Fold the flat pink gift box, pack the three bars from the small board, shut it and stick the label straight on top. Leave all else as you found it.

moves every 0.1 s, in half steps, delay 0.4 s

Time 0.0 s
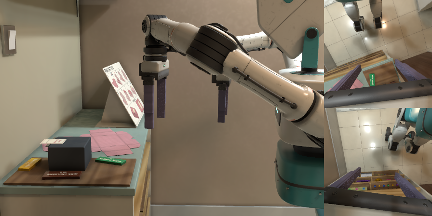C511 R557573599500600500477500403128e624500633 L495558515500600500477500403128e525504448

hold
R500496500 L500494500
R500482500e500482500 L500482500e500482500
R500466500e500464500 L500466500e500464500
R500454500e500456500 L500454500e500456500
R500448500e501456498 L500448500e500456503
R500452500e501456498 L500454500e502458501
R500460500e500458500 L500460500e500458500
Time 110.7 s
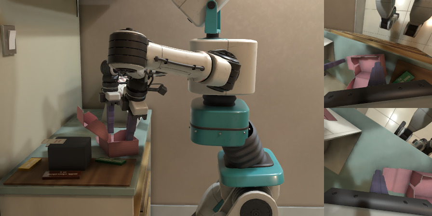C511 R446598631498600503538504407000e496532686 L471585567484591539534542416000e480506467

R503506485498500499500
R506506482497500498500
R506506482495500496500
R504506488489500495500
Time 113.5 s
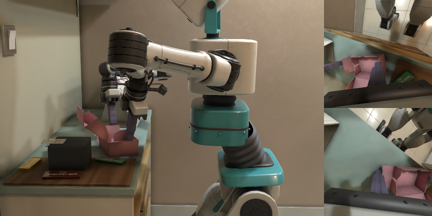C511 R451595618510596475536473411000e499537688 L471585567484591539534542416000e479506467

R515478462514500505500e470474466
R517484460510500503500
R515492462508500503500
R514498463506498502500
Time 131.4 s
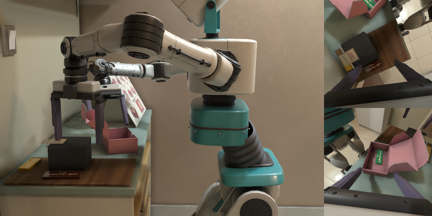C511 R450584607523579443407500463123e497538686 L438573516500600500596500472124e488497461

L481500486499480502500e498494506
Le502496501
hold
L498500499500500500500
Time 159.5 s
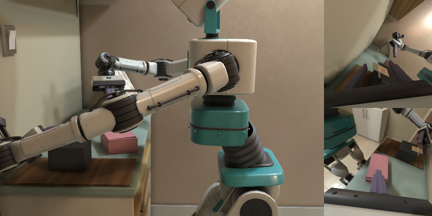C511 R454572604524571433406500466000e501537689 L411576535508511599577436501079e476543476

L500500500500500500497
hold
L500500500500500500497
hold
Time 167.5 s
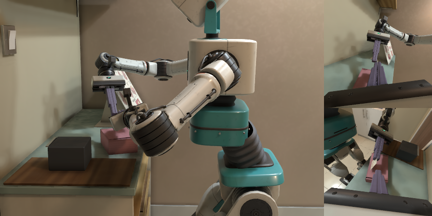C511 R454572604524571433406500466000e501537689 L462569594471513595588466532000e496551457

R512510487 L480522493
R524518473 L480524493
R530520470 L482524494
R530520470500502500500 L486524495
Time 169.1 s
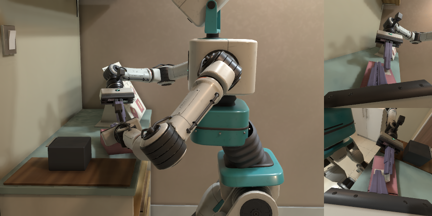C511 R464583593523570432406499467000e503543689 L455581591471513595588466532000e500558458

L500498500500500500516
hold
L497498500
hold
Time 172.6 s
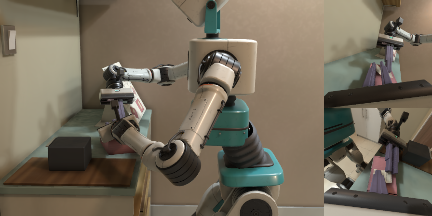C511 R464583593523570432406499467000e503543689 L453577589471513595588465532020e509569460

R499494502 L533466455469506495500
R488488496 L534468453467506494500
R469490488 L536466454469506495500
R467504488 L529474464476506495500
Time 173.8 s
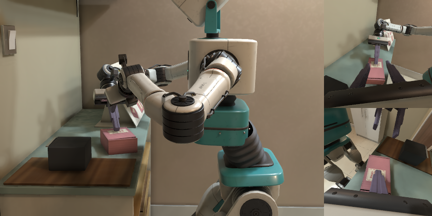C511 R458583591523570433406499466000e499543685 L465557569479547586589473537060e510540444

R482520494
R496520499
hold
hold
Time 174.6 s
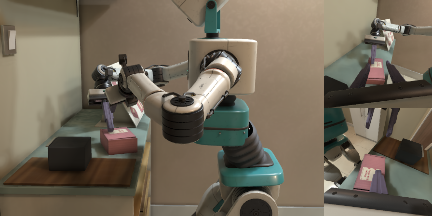C511 R453583589523570433406499466000e495543681 L465557569479547586589473537060e510540444

R502420546527500510540e495428516
R505434571526500509540e508440523
R506440584526500509540
R506446581524500508526
R504468550515500503500
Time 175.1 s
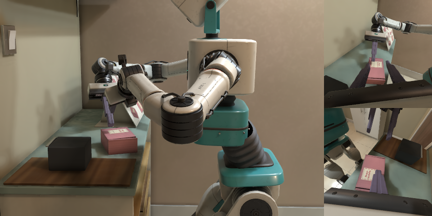C511 R453577591521576439406500466000e494537682 L465557569479547586589473537060e510540444

R501490516
hold
hold
hold
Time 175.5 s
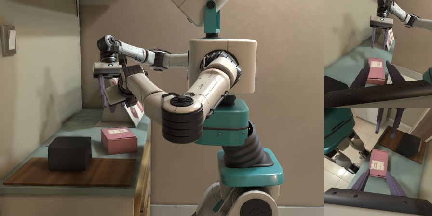C511 R454563608515588455406499467060e497525687 L465557569479547586589473537060e510540444

hold
hold
hold
hold
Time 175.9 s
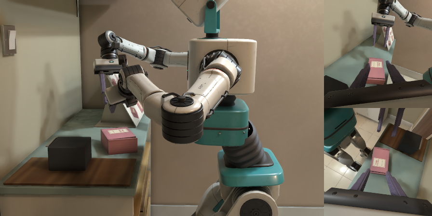C511 R454562610515589457406500467060e497524688 L465557569479547586589473537060e510540444

hold
hold
hold
hold
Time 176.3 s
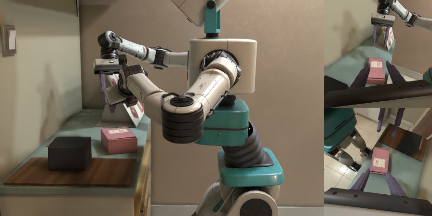C511 R454562610515589457406500467060e497524688 L465557569479547586589473537060e510540444

hold
hold
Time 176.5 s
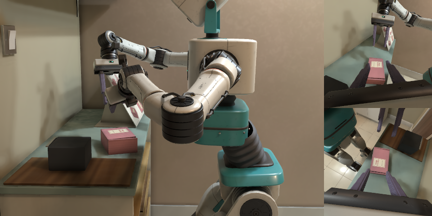C511 R454562610515589457406500467060e497524688 L465557569479547586589473537060e510540444

hold
R500500500502500501500
done
